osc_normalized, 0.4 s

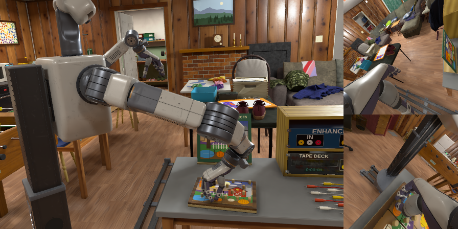R 409 -305 35, -5 0 -100, -83 56 4, 3, tips 14 37 124, 24 54 125, 6 56 126, -10 42 57, -22 41 52. L 550 296 446, 0 0 -100, -100 0 0, 96, tips 15 12 123, 21 -106 124, 4 -106 125, -13 -107 122, -28 -104 102. Base. Camera -242 -1014 611, 55 80 -25, 82 -57 -6

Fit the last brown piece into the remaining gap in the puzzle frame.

[0.000, 0.000, 0.015, 0.000, 0.000, 0.000, 0.74, 0.000, -0.032, 0.002, 0.001, 0.025, 0.003, 0.000, 0.026, 0.003, 0.000, 0.000, 0.000, 0.000, 0.000, 0.000, 0.000, 0.000, 0.000, 0.000, 0.000, 0.000, -1.00, 0.000, 0.000, 0.000, 0.000, 0.000, 0.000, 0.000, 0.000, 0.000, 0.000, 0.000, 0.000, 0.000, 0.000, 0.000, 0.000, 0.000, 0.000]
